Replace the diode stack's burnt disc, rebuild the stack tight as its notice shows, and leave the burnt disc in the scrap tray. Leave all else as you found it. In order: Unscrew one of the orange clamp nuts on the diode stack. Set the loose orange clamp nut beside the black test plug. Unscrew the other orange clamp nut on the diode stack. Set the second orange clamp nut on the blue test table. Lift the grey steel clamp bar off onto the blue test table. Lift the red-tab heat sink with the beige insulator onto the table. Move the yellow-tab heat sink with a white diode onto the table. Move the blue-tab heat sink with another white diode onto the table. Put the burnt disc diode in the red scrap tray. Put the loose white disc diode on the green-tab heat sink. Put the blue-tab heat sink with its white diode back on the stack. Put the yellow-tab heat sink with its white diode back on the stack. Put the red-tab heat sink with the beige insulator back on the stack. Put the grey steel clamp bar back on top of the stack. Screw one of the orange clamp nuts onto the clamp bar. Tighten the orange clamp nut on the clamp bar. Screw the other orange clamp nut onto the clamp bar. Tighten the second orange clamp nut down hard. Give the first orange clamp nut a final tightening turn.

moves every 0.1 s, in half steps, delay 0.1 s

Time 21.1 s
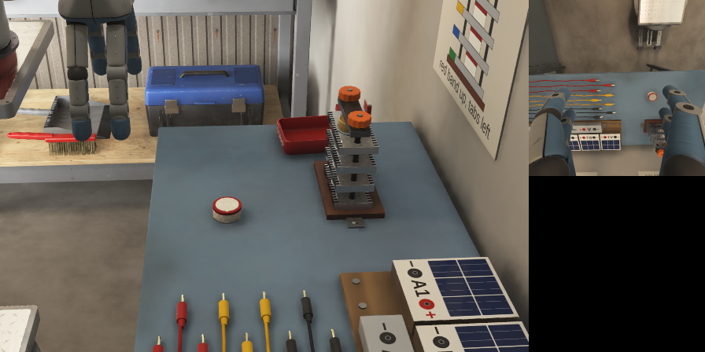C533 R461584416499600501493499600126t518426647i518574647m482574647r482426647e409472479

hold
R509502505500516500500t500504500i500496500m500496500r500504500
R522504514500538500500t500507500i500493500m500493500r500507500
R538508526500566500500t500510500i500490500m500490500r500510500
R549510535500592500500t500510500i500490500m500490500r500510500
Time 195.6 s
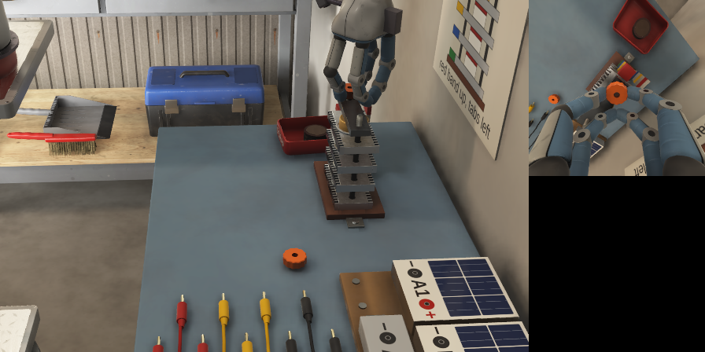C533 R536615481500600500576500565023t519481646i518520646m482504646r482494646e460498496

R483502492500624500500
R481502498500626500500
R481502502500626500500
R483502506502626499500
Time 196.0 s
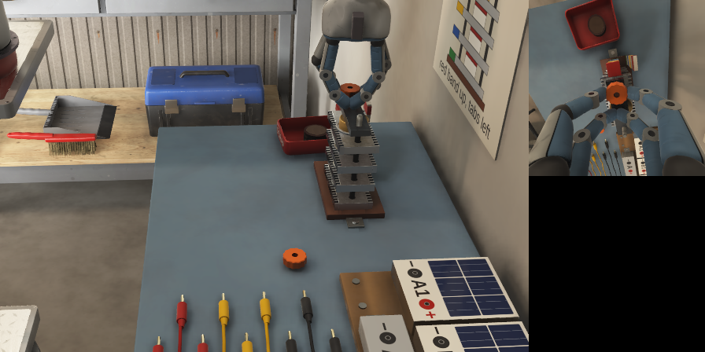C533 R532615480500600500598500481023t519481646i518520646m482504646r482494646e458496495

R484502509502624499500
R488502512500624500500
R491502515501624502500
R495502518503626501500
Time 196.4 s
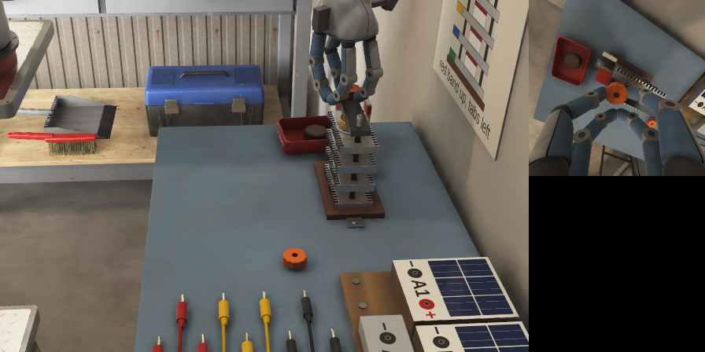C533 R529615482500600500547500412023t519481646i518520646m482504646r482494646e456494496

R499502518500626500500
R504502518500624500500
R507502516500624500500
R511502515502626499500
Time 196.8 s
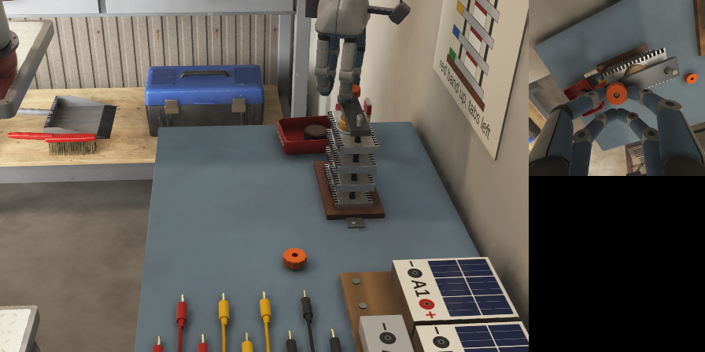C533 R529615486500600500460500408023t518480646i518519646m482504646r482494646e455494498

R514502511503626501500
R517500508503624501500
R518500505501616502500
R512502503500576500500
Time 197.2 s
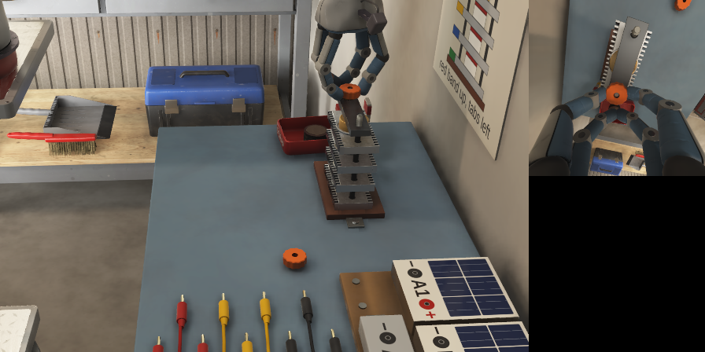C533 R532615488500600500404500473023t518481646i518519646m482504646r482494646e457495499

hold
hold
R500502500500500500500
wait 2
R500498500t500513495i500483493m500481490r500519490
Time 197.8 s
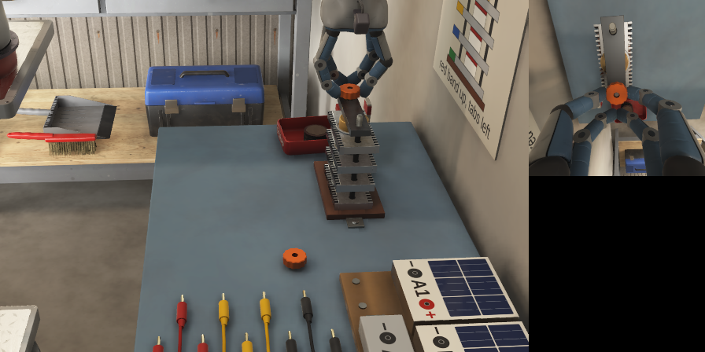C533 R533615488500600500400500496023t518481646i518520646m482504646r482494646e458496500

R500496500t500504498i500494498m500493497r500507497
Rt500499500i500500501m500501500r500499500
R500498500500498500500i500501500
R499498498500490500500
R497498499500476500500t500499500m500500499r500500499
R490500498500438500500t500497500i500502500m500502500r500498500
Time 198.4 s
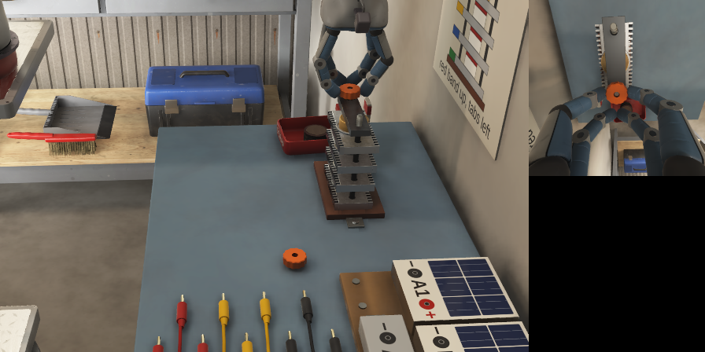C533 R533615488500600500400500493027t518479646i518522646m482506647r482492647e457495500

R485500496500400500500t500493500i500507500m500508500r500492500
R484500490499380498500t500493500i500509500m500513500r500487500
R485500487497376499500i500506500m500515500r500485500
R489500485498376501500t500499500i500502500m500513500
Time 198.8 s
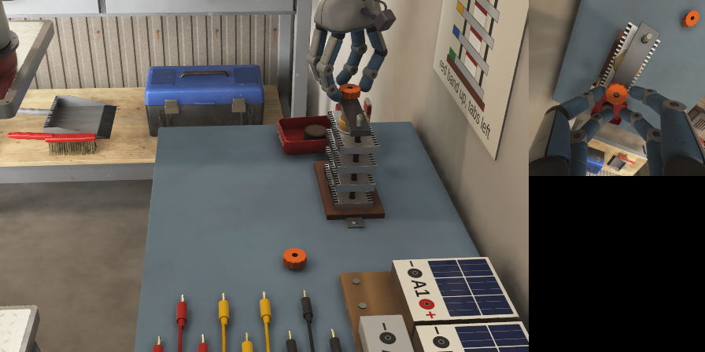C533 R530615487500600500422501437038t518473646i518527646m482513647r482486646e456494499

R494500483498376501500t500501500i500499500
R497500479500374500500t500502500i500498500r500497500
R500500480500374500500t500503500i500497500
R505500482500376500500i500497500
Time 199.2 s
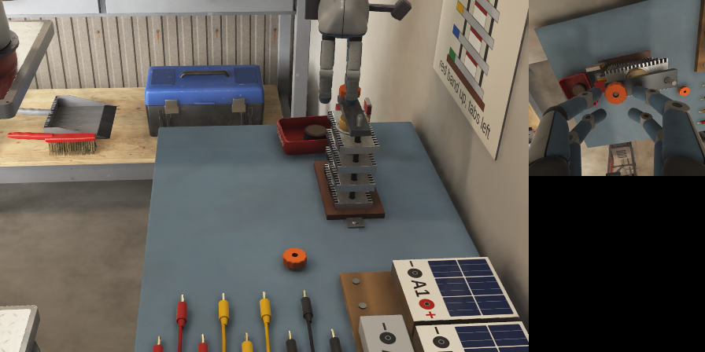C533 R529615484500600500501500400041t518472646i518529646m482525647r482475646e455493497

R510500484498376501500
R513500485497376499500
R515500489500376500500
R516500493500376500500
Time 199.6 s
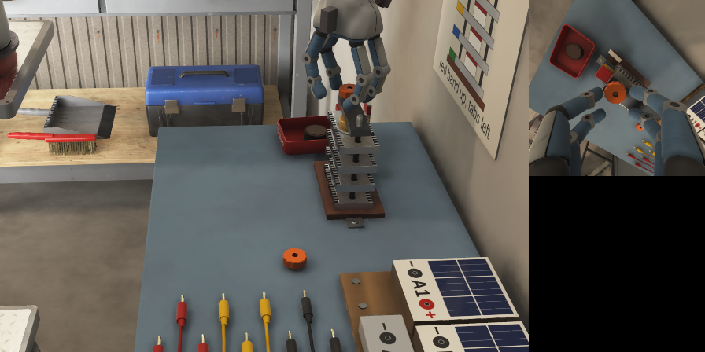C533 R530615480500600500579500438036t518474646i518526646m482526647r482475646e456495496

R519502498498376501500
R519500502497374499500
R518500505500374500500
R517500508500376500500
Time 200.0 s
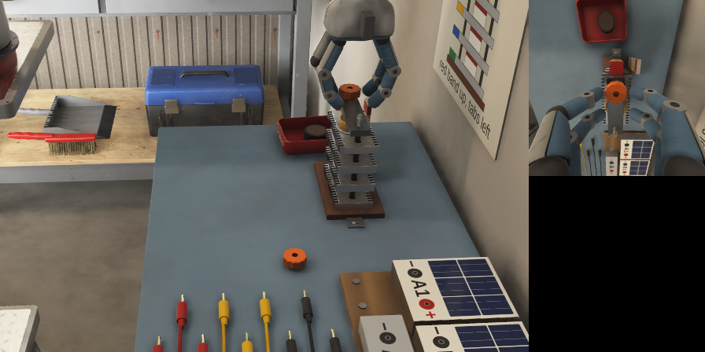C533 R534615480500600500597500523036t518474646i518526646m482526647r482475646e458497495

R515500513500376500500
R510500517499376498500
R507500516499376498500
R504500518497376499500
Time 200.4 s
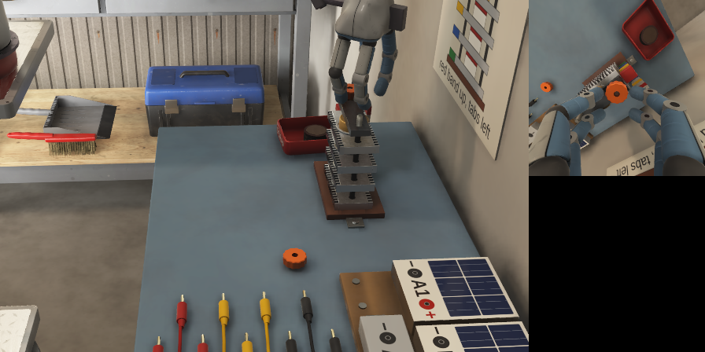C533 R537615482500600501543499590036t518474646i518526646m482526647r482475646e460499496

R500500520498376501500
R495500518498376501500
R491500515500376500500
R487500515500376500500
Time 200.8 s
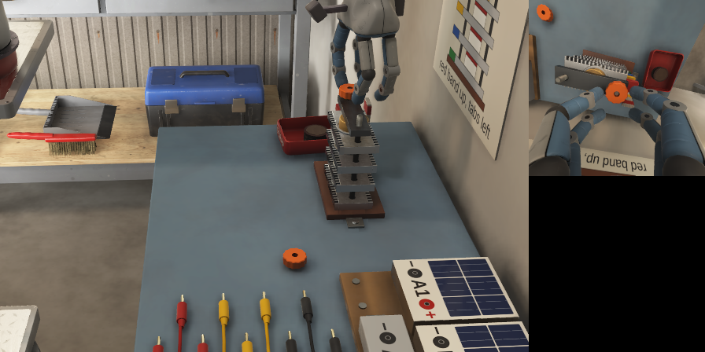C533 R537615486500600500457500590036t518474646i518526646m482526647r482475646e460498498

R486500513500384500500
R490500507499424498500
hold
hold
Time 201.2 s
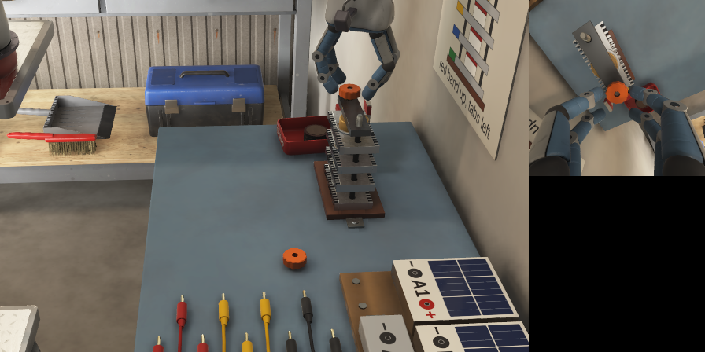C533 R535615488500600500407500536036t518474646i518526646m482526647r482475646e458496499

R502500499500500500500
hold
R500500500
Rt500501500i500499500m500498500r500501500
Rt500504500i500496500m500495500r500505500
R498498501
Rt500504500i500496500m500495500r500505500
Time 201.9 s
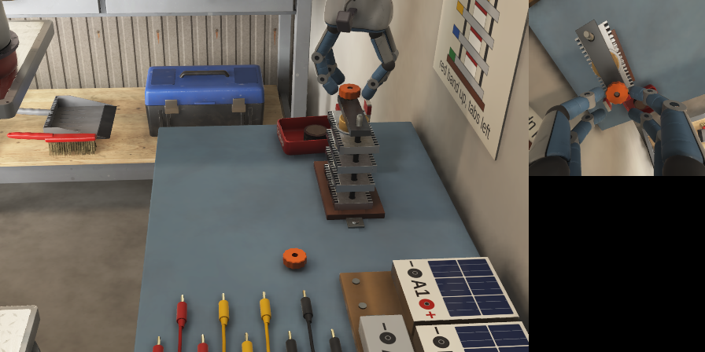C533 R535615488501600500406500534033t518476646i518525646m482524647r482476646e458496499

R500500500498504501500t500504500i500496500m500495500r500505500
R502502499499514503500t500499500i500495500
R504500498501532502500t500503499i500495499m500496499r500504499
R508500494502568499500t500509497i500486495m500488495r500512495
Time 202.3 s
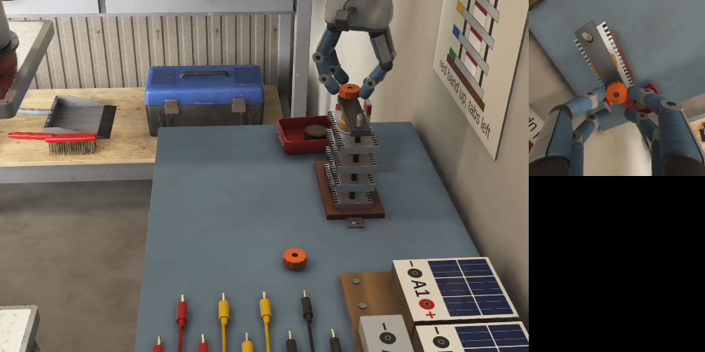C533 R535614488500600500407500538028t518478647i518522647m482518647r482482647e458496500

R513500490502602499500t500516494i500480491m500481491r500519491
R513500485500620500500t500513496i500482493m500485494r500515494
R510500484500624500500t500514495i500480492m500490496r500509496
R505500482500624500500t500515494i500478491m500491496r500509496
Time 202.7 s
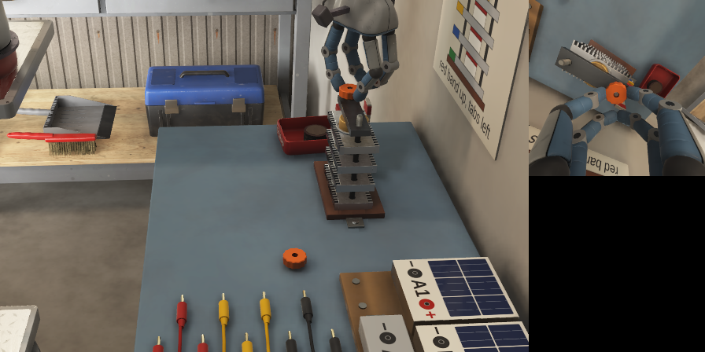C533 R537615486500600500448500586023t518480646i518520646m482506641r482494641e460498498

R501500482500624500500
R498500481500622500500t500517494i500476490m500489495r500512495
R494500481502622499500
R489500485502624499500
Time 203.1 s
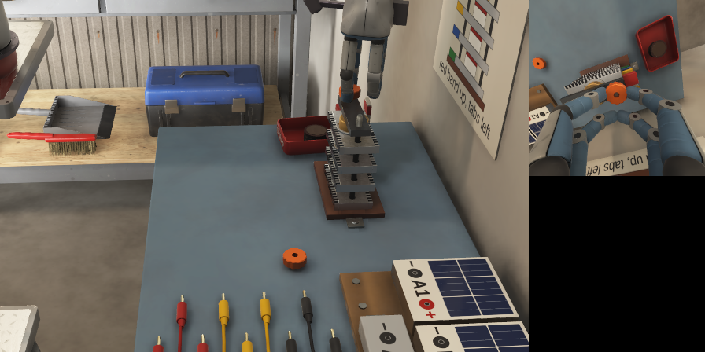C533 R537615483500600500534500594023t518481646i518520646m482506642r482494642e460499497

R485500487502624499500t500516494r500510495
R484500490500624500500t500514495i500479492m500491496r500508496
R482500495500624500500t500511496i500482494m500495498r500504498
R482500499500624500500
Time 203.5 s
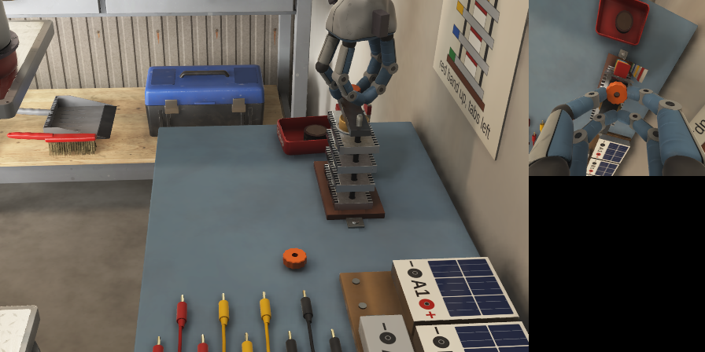C533 R534615480500600500594500533023t518481646i518520646m482506642r482495642e458497495

R481500502502624499500t501509497i500486496m500498500r500501500
R483500506502624499500i500485495m500497499r500502499
R484500509502624499500t500510497r500503499
R488500512503624501500t500509497m500498499r500502499
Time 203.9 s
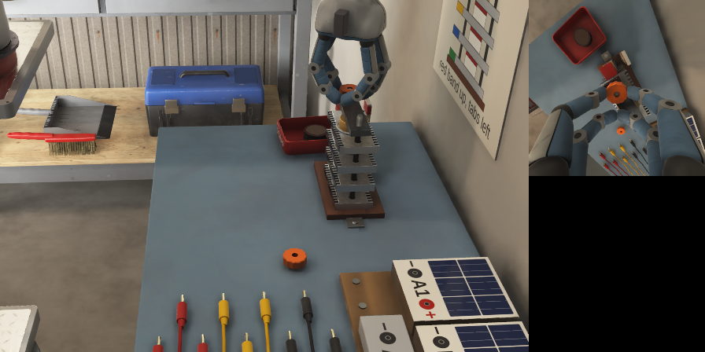C533 R531615480500600500585500448024t519481646i518520646m482507643r482493643e456495496

R490500516501624502500t500507497i500488496m500501500r500499500
R495500518500624500500t500508497
R498500519500624500500m500499500
R502500519502624499500t500510497i500485495m500496499r500504499
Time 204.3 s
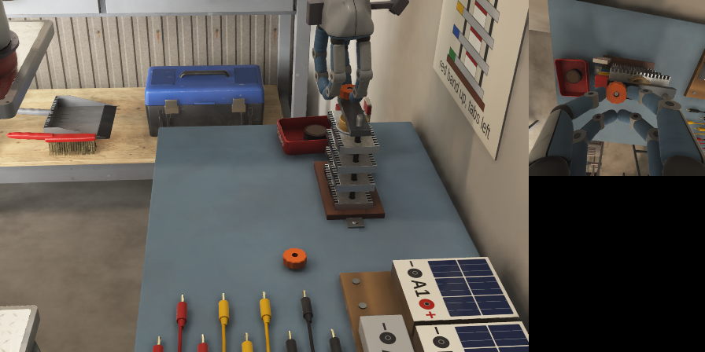C533 R529615483500600500513500401024t518480646i518520646m482507643r482492643e455494497

R506500517502622499500
R509500516500622500500t500512496i500484494m500495498r500505498
R513500514501624502500t500511496m500496498
R516500510500624500500t500510497i500486495m500498499r500502499
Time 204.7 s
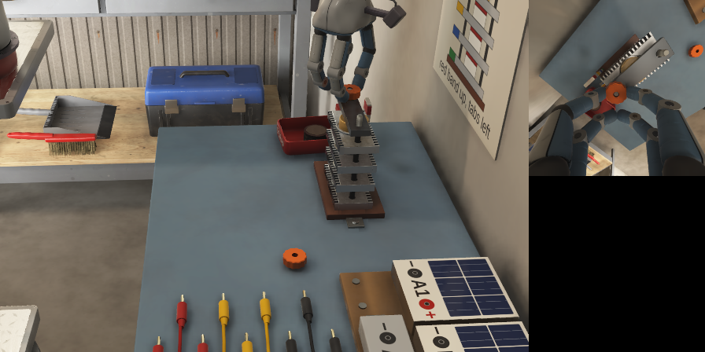C533 R530615487500600500432500427024t518480646i518519646m482506643r482493643e456494499

R516500506502616499500t500509497i500488496m500499499r500501500
R511500504502576499500t500508497m500500499r500501500
Ri500489496m500501500r500499500
Rt500505498i500493498m500503501r500497501
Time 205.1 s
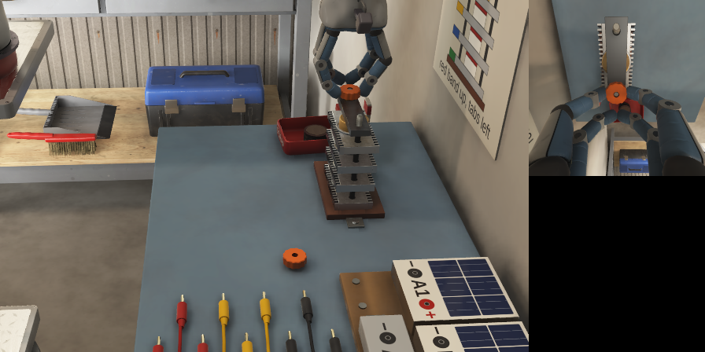C533 R533615488500600500400500494024t518480646i518520646m482507643r482493643e457495500

Rm500503501r500496501
Ri500494498m500501500r500499500
Rt500502500i500498500m500499500r500501500
Rt500500501i500501500r500502499
R498500501500492500500t500499500r500501500
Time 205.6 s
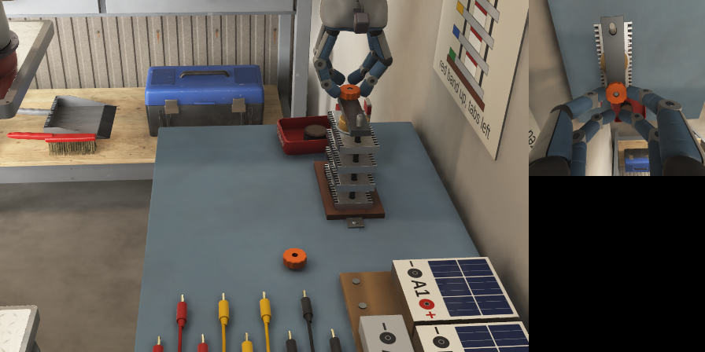C533 R533615488500600500400500496025t518479646i518520647m482509643r482491644e457495500

R497500499500476500500m500501500r500499500
R492500497498438501500t500499499i500501500
R486500493498400501500t500497500i500503500m500504500r500497500
R484500490500380500500t500494500i500505500m500510501r500491501
